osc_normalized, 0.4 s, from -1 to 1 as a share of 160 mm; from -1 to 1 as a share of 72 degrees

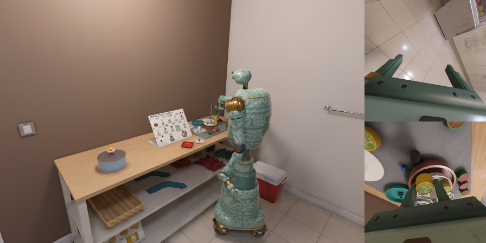R 458 -424 983, 16 29 -94, -87 49 0, 43. L -77 326 589, -75 26 -60, -18 80 57, 110. Base. Camera -395 1623 1621, 52 -80 -30, -84 -54 0

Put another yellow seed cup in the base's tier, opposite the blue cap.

[0.087, 0.226, -0.022, -0.002, 0.004, 0.116, 0.28, 0.000, 0.000, 0.000, 0.000, 0.000, 0.000, -1.00, 0.000, 0.000, 0.000]
